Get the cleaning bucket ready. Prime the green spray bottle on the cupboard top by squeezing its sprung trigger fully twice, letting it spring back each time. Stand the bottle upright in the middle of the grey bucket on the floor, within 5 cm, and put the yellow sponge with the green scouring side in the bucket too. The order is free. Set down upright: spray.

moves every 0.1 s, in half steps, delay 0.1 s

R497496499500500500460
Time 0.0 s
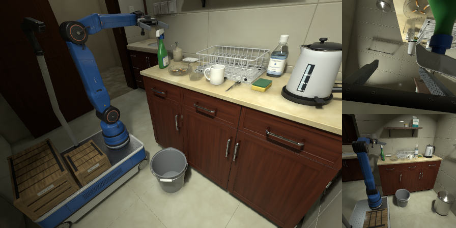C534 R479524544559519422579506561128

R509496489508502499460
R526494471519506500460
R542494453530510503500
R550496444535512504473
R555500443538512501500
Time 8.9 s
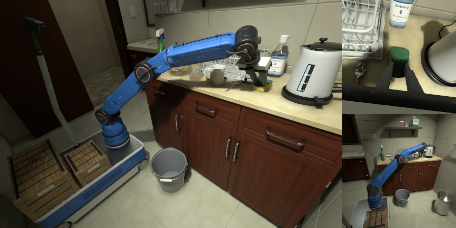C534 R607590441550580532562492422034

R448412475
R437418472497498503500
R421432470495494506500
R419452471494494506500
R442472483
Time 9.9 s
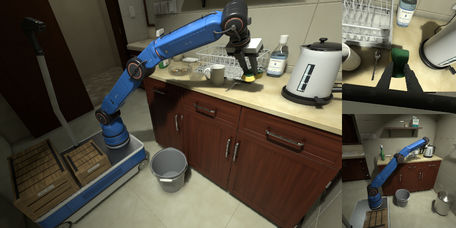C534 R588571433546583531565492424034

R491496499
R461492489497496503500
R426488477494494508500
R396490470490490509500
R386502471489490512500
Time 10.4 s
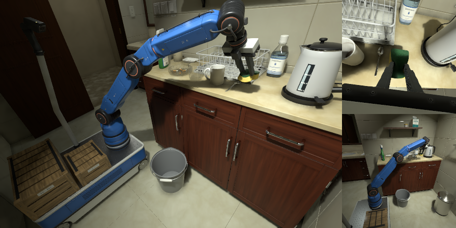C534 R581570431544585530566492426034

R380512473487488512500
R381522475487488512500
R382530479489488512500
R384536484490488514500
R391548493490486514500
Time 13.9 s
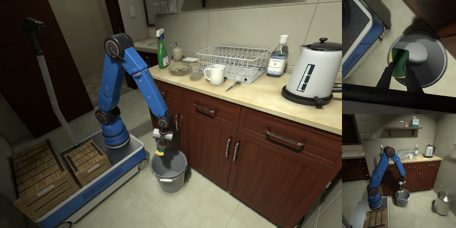C534 R460716458475597504596525491034

R500516500
hold
hold
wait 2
R499498496
R501498496
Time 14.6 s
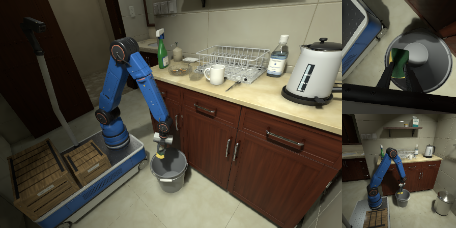C534 R460722458476597504597524491034

hold
hold
hold
R499528498
R501564496
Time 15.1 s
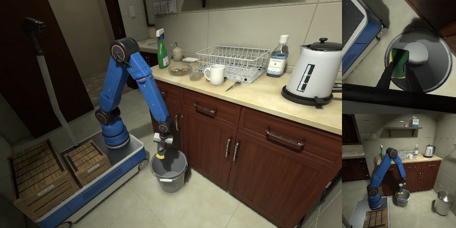C534 R460723457476597504597524491034

R500594494
R502598493
R501602496
R501604497
R499604498499498498500
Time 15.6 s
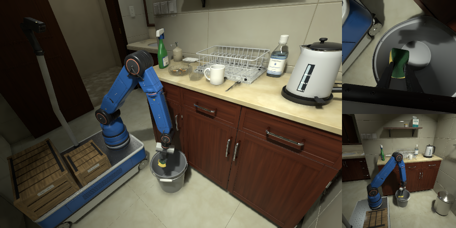C534 R461747456475597504596525491034

R500602500
R500602500
R500604500
R502602499
R502596499
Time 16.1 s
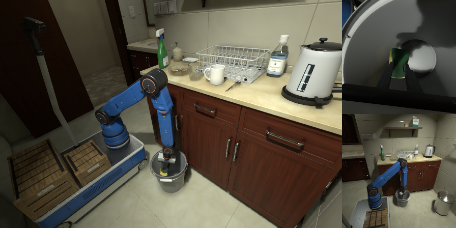C534 R461775456476597504597525492034

R500582500
R500568500
R502556499
R502546499500500500539
R500528500
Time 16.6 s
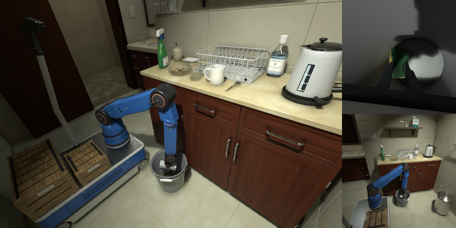C534 R461794456476597504597525492034

hold
hold
hold
hold
hold
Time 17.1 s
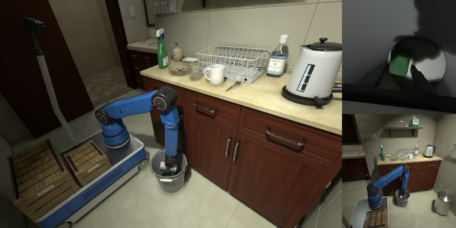C534 R461797456475597504597525492073

hold
R500462500
R500428500
R500398500
R496392501
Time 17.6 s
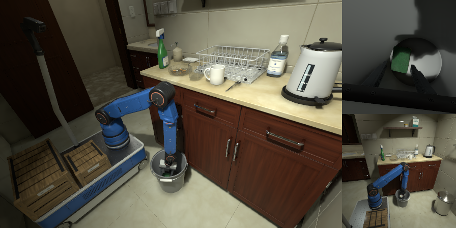C534 R461788456476597504597524492073

R498388501
R498388501
R498388501
R500388500500500500540
R498390501500498500540
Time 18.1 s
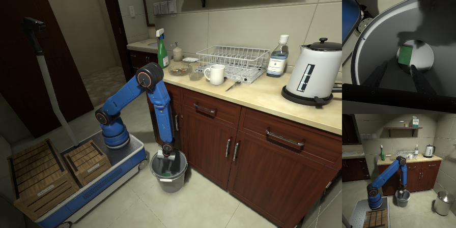C534 R461761456476597504597524492073

R499390503498498501540
R498392507497496499540
R497402509497496499540
R497438505499496498517
R499474503
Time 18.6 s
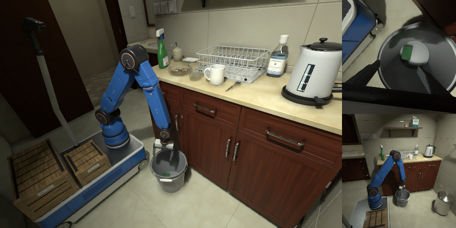C534 R461735457478597501597522494126

R498496501501500502500
hold
hold
hold
hold
R495460506497496497500
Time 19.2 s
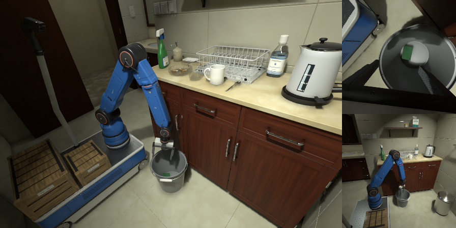C534 R461734458477597501597523494126

R491422511496494495500
R487390519493492492500
R486388521493490492500
R483384524493488492500
R479386526493486490500
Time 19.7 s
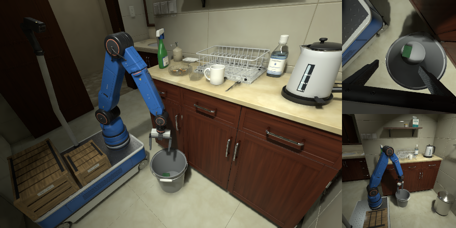C534 R458714461483598495598517500126

R477386528491486490500
R476386529490486488500
R476388531490486488500
R472388532490486488500
R473388534490486488500
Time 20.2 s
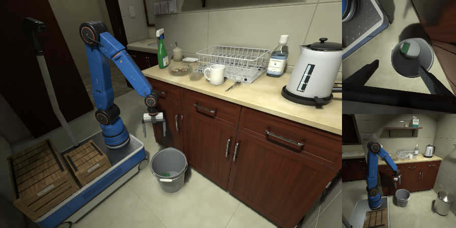C534 R453686468494599485599508511126

R474388536488486489500
R474390536488484489500
R474390536488484489500
R472390536488484489500
R470390539488484487500
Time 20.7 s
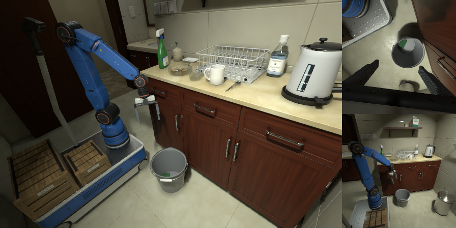C534 R446658477506597475597500524126

R471390541488484487500
R471390541488484487500
R473392542488484487500
R474392544488484487500
R477392545488482487500
